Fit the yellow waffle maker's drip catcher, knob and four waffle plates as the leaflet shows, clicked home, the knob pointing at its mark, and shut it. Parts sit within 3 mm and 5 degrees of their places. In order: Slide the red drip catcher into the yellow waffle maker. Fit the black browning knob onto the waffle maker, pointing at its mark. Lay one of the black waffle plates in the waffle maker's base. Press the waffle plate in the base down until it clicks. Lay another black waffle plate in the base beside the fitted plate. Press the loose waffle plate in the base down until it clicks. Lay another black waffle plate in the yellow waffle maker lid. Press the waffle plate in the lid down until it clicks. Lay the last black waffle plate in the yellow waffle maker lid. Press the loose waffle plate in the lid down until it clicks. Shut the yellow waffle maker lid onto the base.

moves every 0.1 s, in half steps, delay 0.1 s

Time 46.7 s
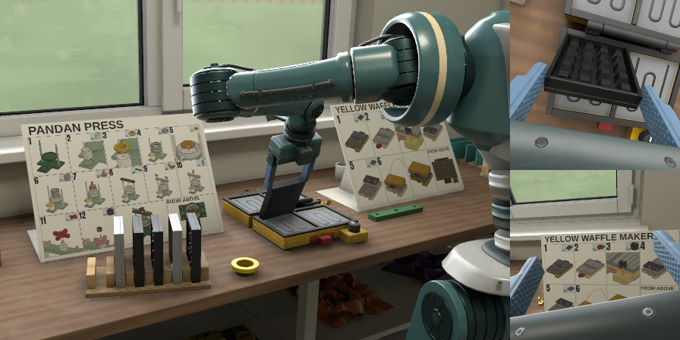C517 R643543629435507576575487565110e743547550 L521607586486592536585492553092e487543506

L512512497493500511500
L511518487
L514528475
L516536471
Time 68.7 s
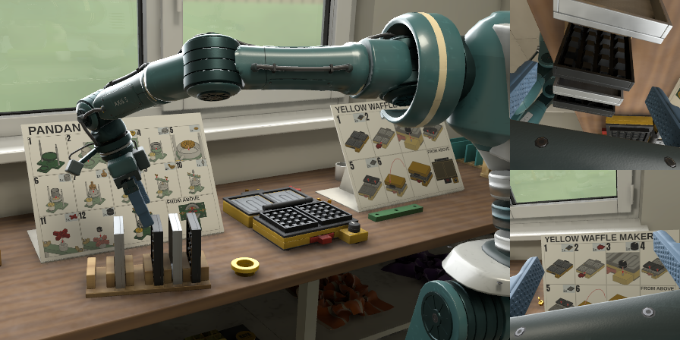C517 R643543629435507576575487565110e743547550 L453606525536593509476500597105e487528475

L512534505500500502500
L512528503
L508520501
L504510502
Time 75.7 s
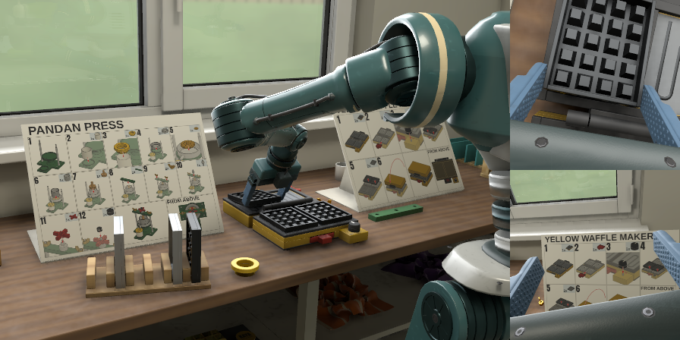C517 R643543629435507576575487565110e743547550 L509626610474587541585500553092e495559520

L498516500
L498512500
hold
hold
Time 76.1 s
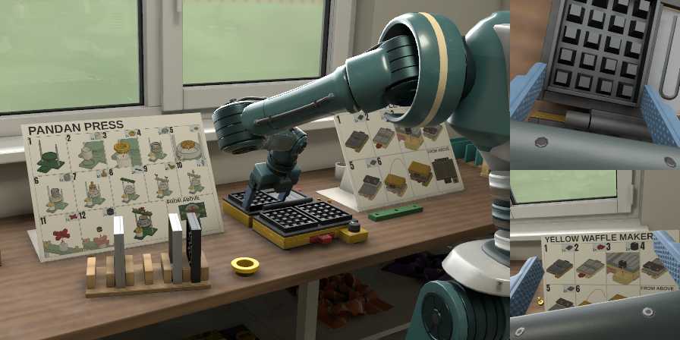C517 R643543629435507576575487565110e743547550 L509628610474587541585500553092e496560520

hold
L500500500500500500500
hold
hold
hold
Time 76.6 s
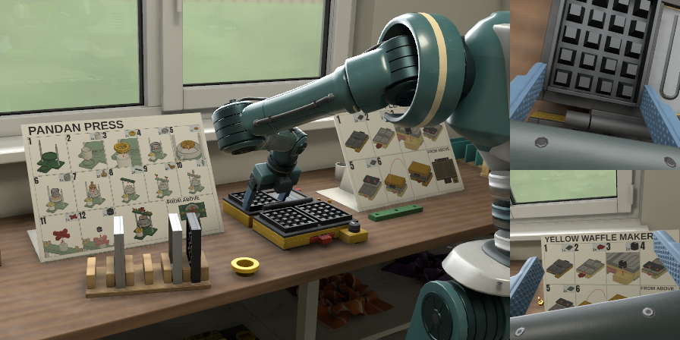C517 R643543629435507576575487565110e743547550 L509629610474587541585500553092e496560520

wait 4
L500500500500500500510
L500500500500500500504
hold
L500496500
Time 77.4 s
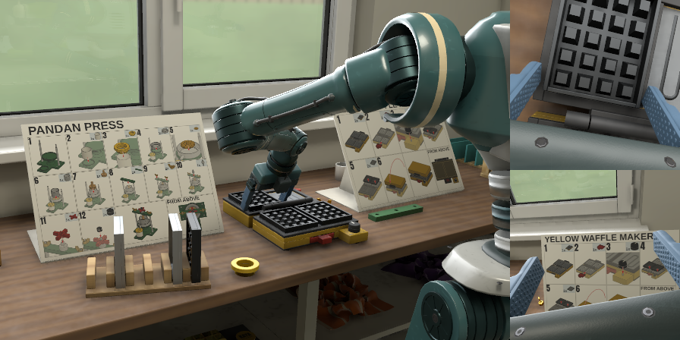C517 R643543629435507576575487565110e743547550 L509629610474587541585500553102e496560520

L498490498498500498500
L496480502
L493470511
L484472527
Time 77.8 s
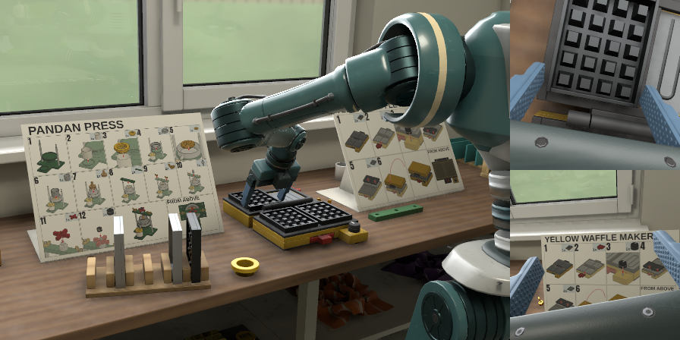C517 R643543629435507576575487565110e743547550 L508626610475588541585500553096e495559520

L472480545500500502480
L472494549
L479506538
L490514521500500500500
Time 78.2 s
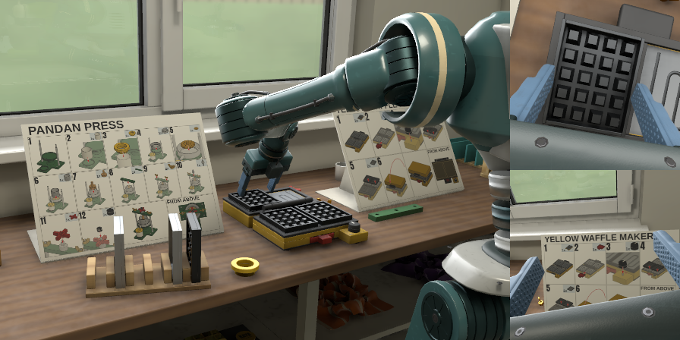C517 R643543629435507576575487565110e743547550 L503623618474588540585500553076e497558525

L495520508
L498524500
L500524500
L500526498
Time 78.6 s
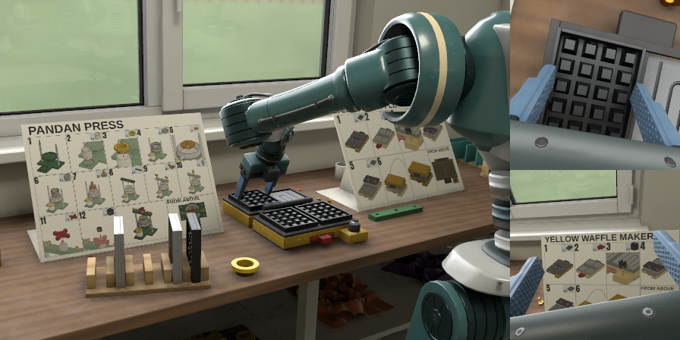C517 R643543629435507576575487565110e743547550 L502626620474588541585500553076e499559527

L500532498
L500534498
hold
hold
L500510498
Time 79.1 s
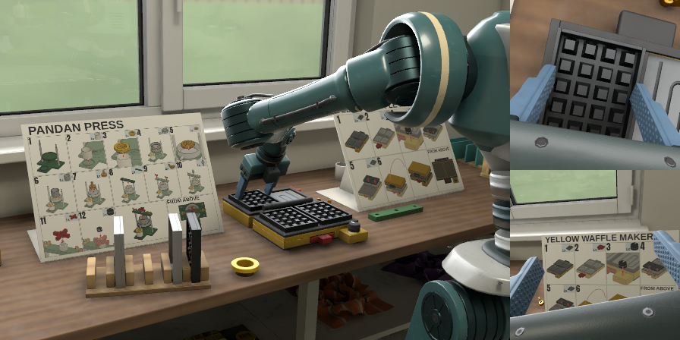C517 R643543629435507576575487565110e743547550 L502626620474587542585500553076e499560527

L500486498496498498534
L499454494492492497500
L497428492489484493500
L497438486487476489500
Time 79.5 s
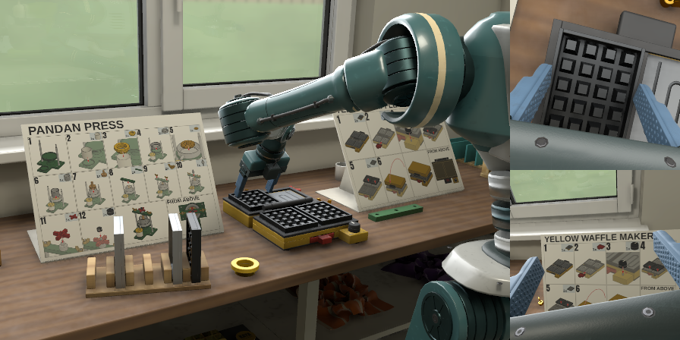C517 R643543630435508576575487565110e743547550 L502622620474589538584500555087e498558528

L494458480485470487500
L492464473487468485500
L489460463489466485500
L482454449495466486500
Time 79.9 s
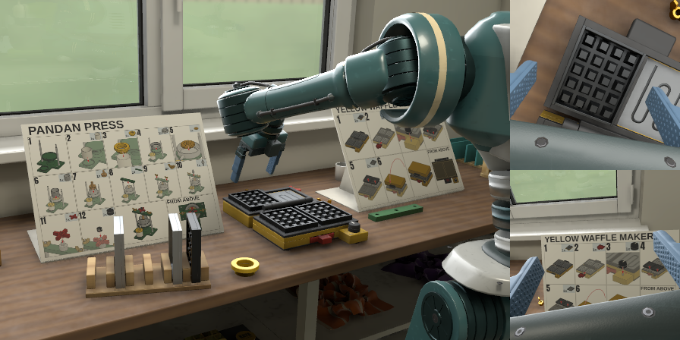C517 R643543629435507576575487565110e743547550 L501611616476594525571499571110e497554529

L477454440501466488500
L468460426507466489500
L463464419511464493500
L461468413514466495500
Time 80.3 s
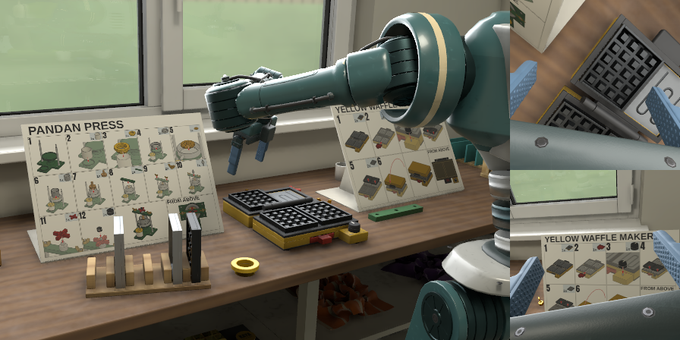C517 R643543629435507576575487565110e743547550 L496602603480596520551493586110e491550519

L460472407512466495500
L460480403507468489500
L461484401501468484500
L461490399496470478500
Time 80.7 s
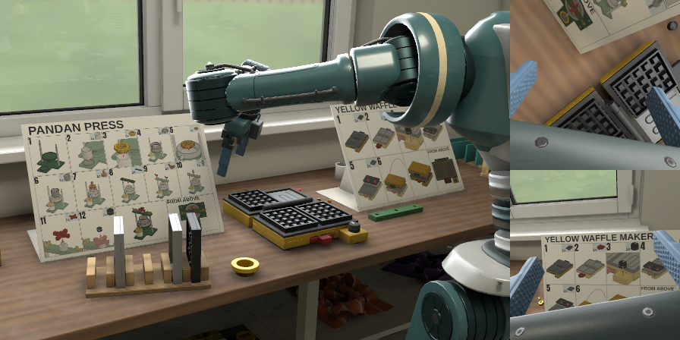C517 R643543629435507576575487565110e743547550 L488596584479595523528483595110e485541498

L464494403494474474500
L466498407491476471500
L470500410489478469500
L471504414489480469500
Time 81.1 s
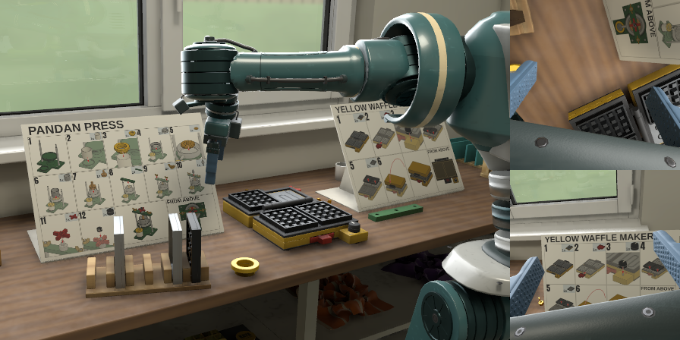C517 R643543629435507576575487565110e743547550 L481594563492598517505484599110e486529480

L473506420491482469500
L475510420491482467500e513476463
L475514420493482466500
L475520422493484466500
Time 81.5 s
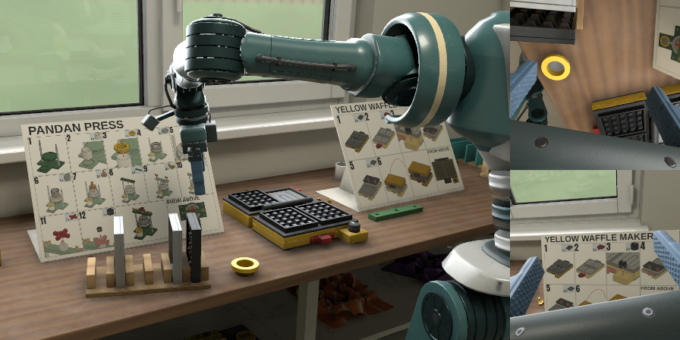C517 R643543629435507576575487565110e743547550 L475595546514599510488491599110e488521471

L478528426493486468500
L483534445496492476500
L489534465499496486500
L495522484
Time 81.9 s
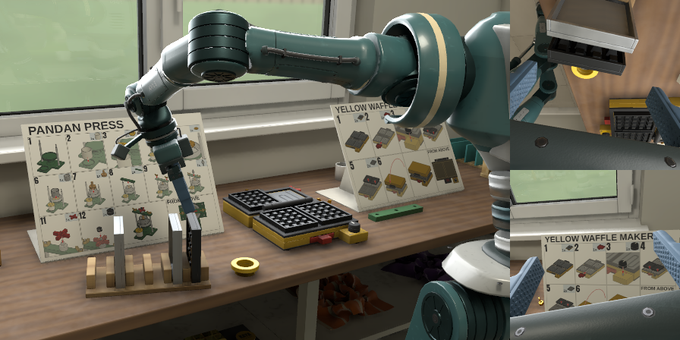C517 R643543629435507576575487565110e743547550 L470601531534594509477499597110e489520468

L498510494
L500502500498500500500
hold
hold
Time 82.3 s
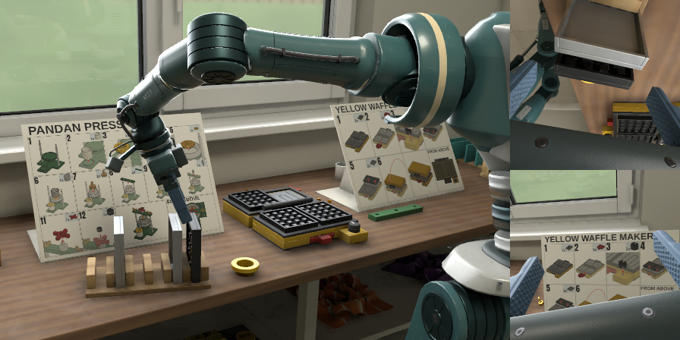C517 R643543629435507576575487565110e743547550 L469604529536593509477500597110e489520469

L508520503500500500494
L514540505
L516544505
L512534503
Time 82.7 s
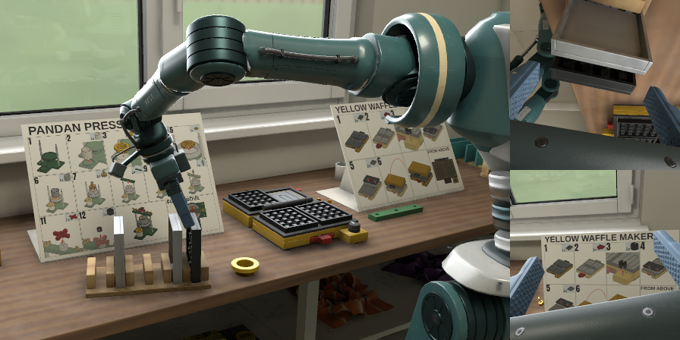C517 R643543629435507576575487565110e743547550 L471608529536593509477500597104e488522470

L508520501
hold
hold
L500500500502500500480
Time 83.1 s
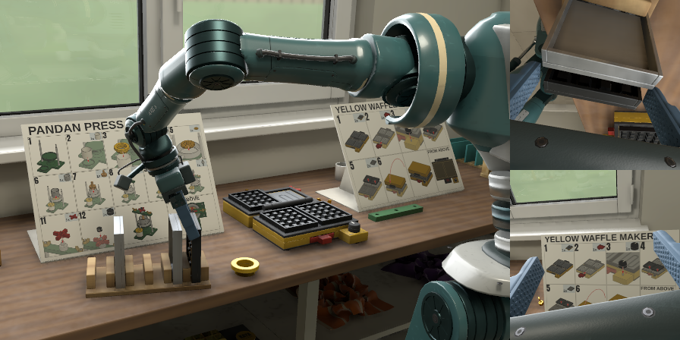C517 R643543629435507576575487565110e743547550 L473613530536593509477500597104e488523472

hold
hold
hold
hold
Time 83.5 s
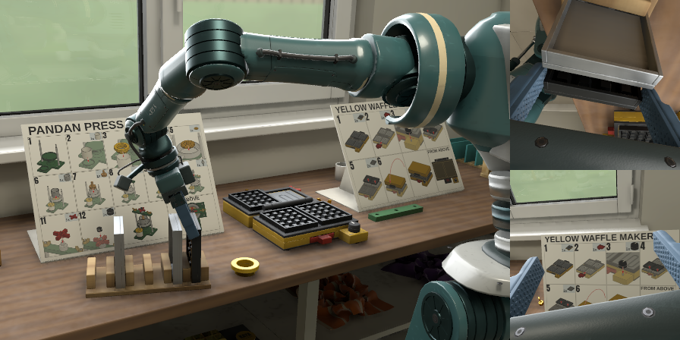C517 R643543629435507576575487565110e743547550 L473613530536593509477499597092e488523471

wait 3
L500476500
L500448500
L498418500
L500398500
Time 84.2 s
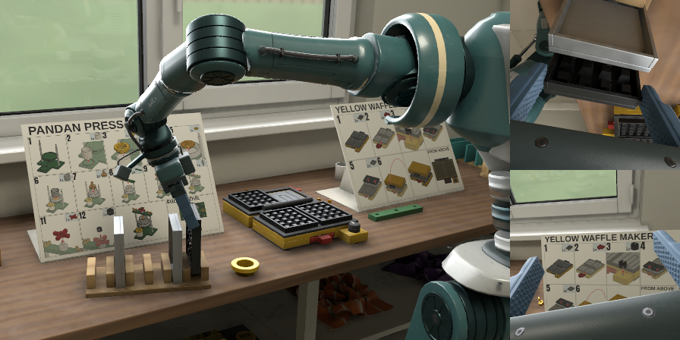C517 R643543629435507576575487565110e743547550 L473606530536593509477500597092e489521470

L500390500
L502394506500502502500
L519420535501504508500
L536452565502506518500
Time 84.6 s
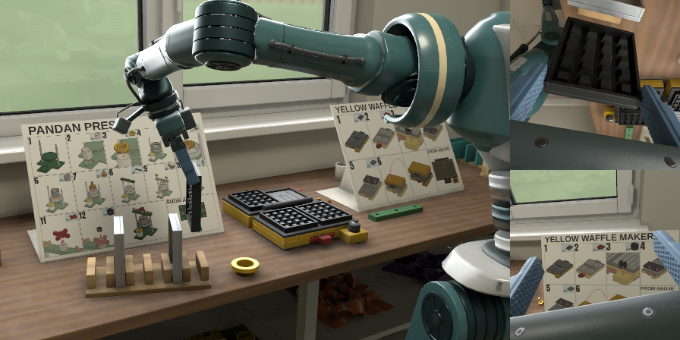C517 R643543629435507576575487565110e743547550 L473584531535593509477499597092e492515464

L545478580502512526500
L543490579505516530500
L540496575507518532500
L538500573507518532500
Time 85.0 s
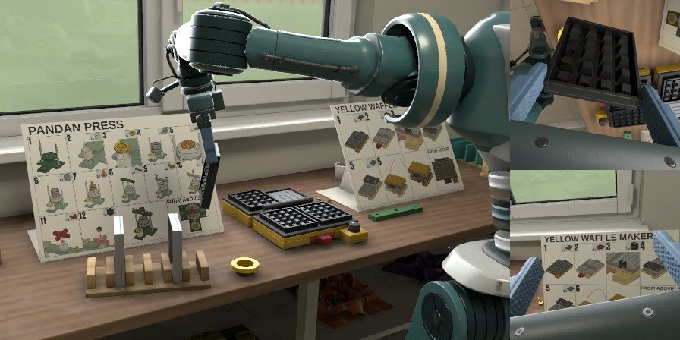C517 R643543629435507576575487565110e743547550 L482579547516598508487494599092e490518468

L538500571509520531500
L538502573509522529500
L538502573511524529500
L540502575510524527500
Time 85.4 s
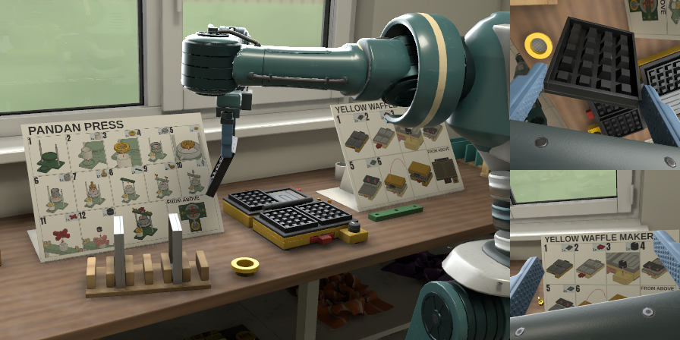C517 R643543629435507576575487565110e743547550 L490580562495599513504487599092e486527479

L542504575510526525500
L545504578508528523500e501550582
L549508582504532518500e508548592
L553510586497536512500e514546599
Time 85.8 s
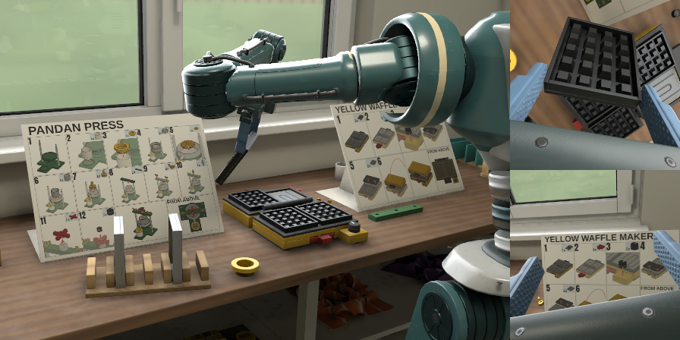C517 R643543629435507576575487565110e743547550 L499581578481596521526484595092e485538494

L557516585493536509500
L557516585491536507500
L555520586489536507500
L553522582491534509500
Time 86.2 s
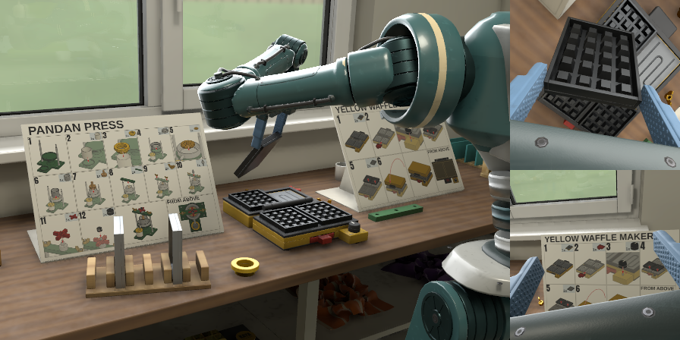C517 R643543629435507576575487565110e743547550 L511584597481596520551492586092e490547516

L551526580493534513500
L551530580497534516500
L545534577504534518500
L540540571508532519500
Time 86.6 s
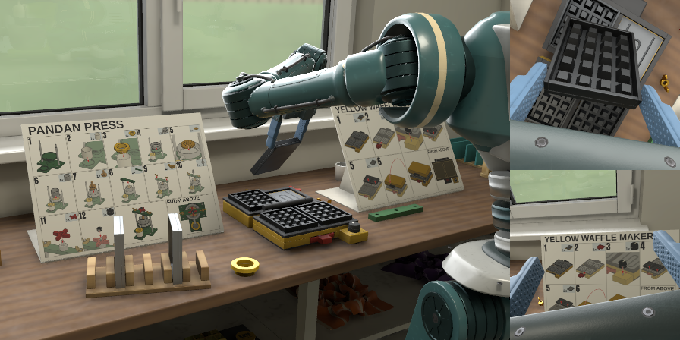C517 R643543629435507576575487565110e743547550 L521590614476595521571502570092e500551535

L533546561513530517500
L528552550515528515500
L519554533513520511500
L509548517509508507500
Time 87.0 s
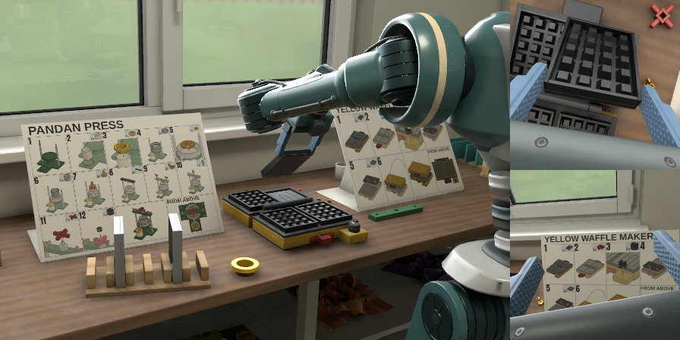C517 R643543629435507576575487565110e743547550 L528600626471589534584507554092e507555542

L503528508504502502500
hold
hold
hold
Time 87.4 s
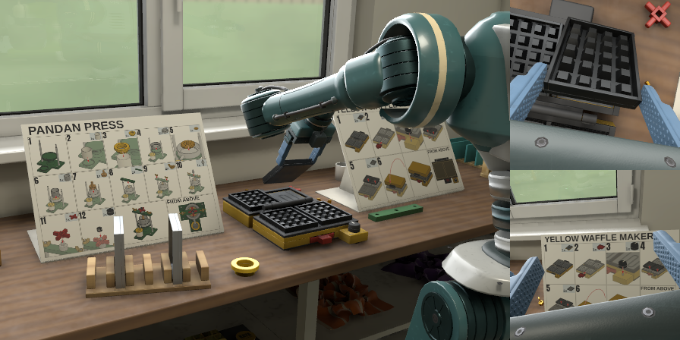C517 R643543629435507576575487565110e743547550 L529605628470588537585507553092e508558543

L500512500
L498524500
L498530500502500502500
L498526502
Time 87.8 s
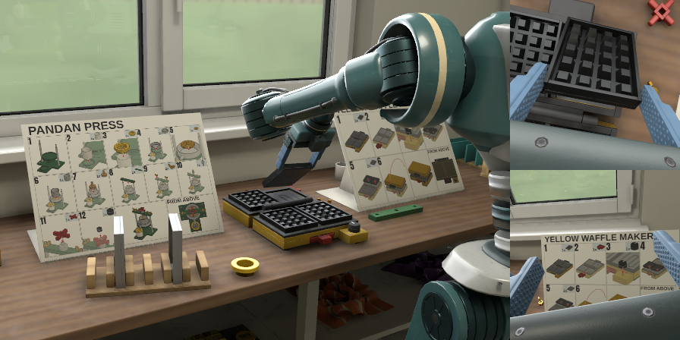C517 R643543629435507576575487565110e743547550 L529609628470588537585507553092e509559542

L502518502
L502506504502498498500
L498504502503498494500
L492506499507500489500
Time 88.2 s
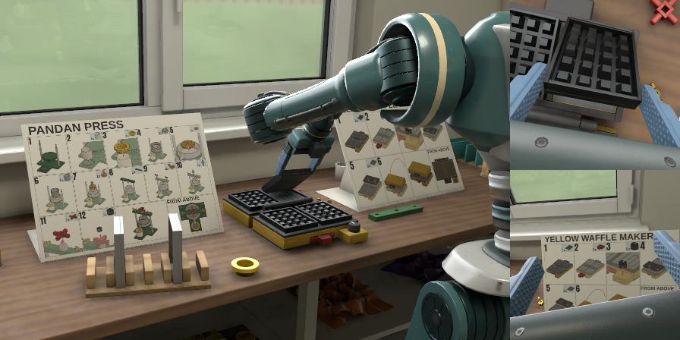C517 R643543629435507576575487565110e743547550 L529612628470588538584506553092e509560542

L496512494507500491500
L503516490
L509524487
L509528487
